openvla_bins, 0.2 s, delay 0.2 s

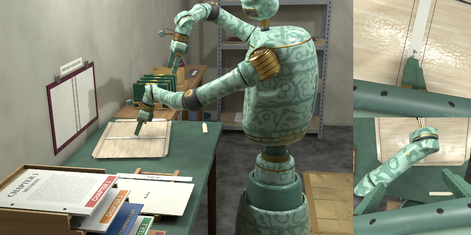R -21 -218 1980, -27 93 24, -18 -30 94, 110. L -187 70 2111, -36 88 29, 2 -31 95, 0. Base. Camera 749, -3 -95 -31

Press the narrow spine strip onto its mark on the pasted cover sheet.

128 128 128 128 128 128 255 128 132 129 128 128 129 0 128 128 128
